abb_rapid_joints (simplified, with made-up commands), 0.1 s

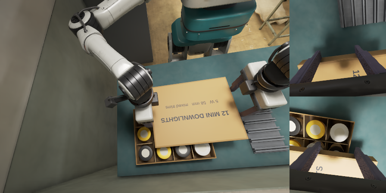R joints 81 58 -75 99 -94 98 -54, 471 -321 913, 0 -1 -100, -100 -6 0, 91. L joints 87 13 -83 89 -93 97 -12, 451 13 911, -1 1 -100, 100 6 -1, 90. Torso joints 329. Base. Camera 609 -265 1425, -38 -12 -92, 3 99 -14
T_ROB_R: MoveAbsJ [81.4,58.0,-75.3,98.6,-93.9,98.1,-53.8], v10, fine, tool0;
T_ROB_R: g_MoveTo 90.6;
T_ROB_L: MoveAbsJ [87.1,13.4,-83.3,88.6,-92.6,96.7,-11.5], v10, fine, tool0;
T_ROB_L: g_MoveTo 90.4;
Set_torso [328.7];
Set_base [0.0,0.0,0.0];

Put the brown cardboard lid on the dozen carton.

T_ROB_R: MoveAbsJ [81.4,57.8,-75.2,98.6,-93.4,98.1,-53.5], v40, fine, tool0;
T_ROB_R: g_MoveTo 90.4;
T_ROB_L: MoveAbsJ [87.1,13.2,-83.1,88.7,-92.9,96.0,-11.3], v40, fine, tool0;
T_ROB_L: g_MoveTo 90.2;
Set_base [-0.1,-0.1,0.0];
